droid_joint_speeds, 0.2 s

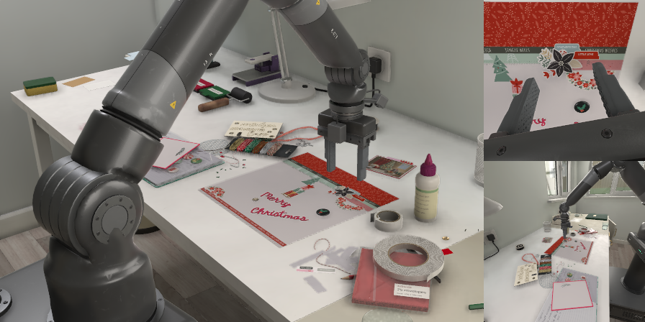R joints -1 42 6 92 -6 46 4, 671 54 59, -1 0 -100, 10 -99 0, 64. Camera -360 -784 702, 60 68 -42, 73 -68 -5

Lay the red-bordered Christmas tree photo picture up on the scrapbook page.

[-0.06, 0.45, 0.00, -0.91, 0.01, 0.42, -0.02, 0.06]
